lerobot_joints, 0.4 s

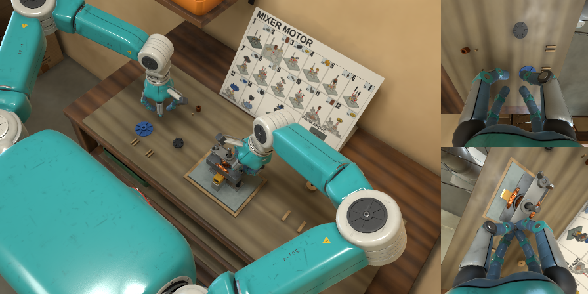R joints 112 54 -101 111 117 -56 82, 413 -101 154, 0 25 -97, 97 -23 -6, 7, tips 0 -10 122, 14 0 123, 0 10 123, -8 0 123. L joints 96 60 -88 112 -80 79 -66, 423 199 121, 1 3 -100, -72 -70 -3, 29, tips 0 21 123, 21 0 123, 0 -21 124, -21 0 123. Torso joints 437. Base. Camera -55 -352 1034, 45 31 -84, 64 -77 6
{"right_j1.pos": 111.6, "right_j2.pos": 54.2, "right_j3.pos": -100.6, "right_j4.pos": 110.8, "right_j5.pos": 116.9, "right_j6.pos": -56.0, "right_j7.pos": 81.9, "right_grip.pos": 6, "right_thumb_x.pos": 0.0, "right_thumb_y.pos": -10.4, "right_thumb_z.pos": 121.9, "right_index_x.pos": 13.7, "right_index_y.pos": 0.0, "right_index_z.pos": 122.6, "right_middle_x.pos": 0.0, "right_middle_y.pos": 10.2, "right_middle_z.pos": 123.3, "right_ring_x.pos": -8.0, "right_ring_y.pos": 0.0, "right_ring_z.pos": 123.0, "left_j1.pos": 96.3, "left_j2.pos": 59.9, "left_j3.pos": -87.9, "left_j4.pos": 112.3, "left_j5.pos": -80.0, "left_j6.pos": 78.6, "left_j7.pos": -65.6, "left_grip.pos": 23, "left_thumb_x.pos": 0.0, "left_thumb_y.pos": 20.8, "left_thumb_z.pos": 123.0, "left_index_x.pos": 20.8, "left_index_y.pos": 0.0, "left_index_z.pos": 123.5, "left_middle_x.pos": 0.0, "left_middle_y.pos": -21.3, "left_middle_z.pos": 123.5, "left_ring_x.pos": -20.6, "left_ring_y.pos": 0.0, "left_ring_z.pos": 123.2, "t1.pos": 436.9, "forward.pos": 0.0, "left.pos": 0.0, "turn_left.pos": 0.0}

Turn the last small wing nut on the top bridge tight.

{"right_j1.pos": 117.5, "right_j2.pos": 53.0, "right_j3.pos": -108.5, "right_j4.pos": 110.6, "right_j5.pos": 122.5, "right_j6.pos": -50.4, "right_j7.pos": 124.8, "right_grip.pos": 0, "right_thumb_x.pos": 0.0, "right_thumb_y.pos": 3.6, "right_thumb_z.pos": 113.9, "right_index_x.pos": -5.5, "right_index_y.pos": 0.0, "right_index_z.pos": 111.5, "right_middle_x.pos": 0.0, "right_middle_y.pos": -13.9, "right_middle_z.pos": 107.1, "right_ring_x.pos": 12.6, "right_ring_y.pos": 0.0, "right_ring_z.pos": 109.3, "left_j1.pos": 96.3, "left_j2.pos": 59.7, "left_j3.pos": -87.9, "left_j4.pos": 112.1, "left_j5.pos": -80.0, "left_j6.pos": 78.6, "left_j7.pos": -65.6, "left_grip.pos": 23, "left_thumb_x.pos": 0.0, "left_thumb_y.pos": 20.8, "left_thumb_z.pos": 123.0, "left_index_x.pos": 21.0, "left_index_y.pos": 0.0, "left_index_z.pos": 123.6, "left_middle_x.pos": 0.0, "left_middle_y.pos": -21.4, "left_middle_z.pos": 123.5, "left_ring_x.pos": -21.3, "left_ring_y.pos": 0.0, "left_ring_z.pos": 123.3, "t1.pos": 436.7, "forward.pos": 0.0, "left.pos": 0.0, "turn_left.pos": 0.0}
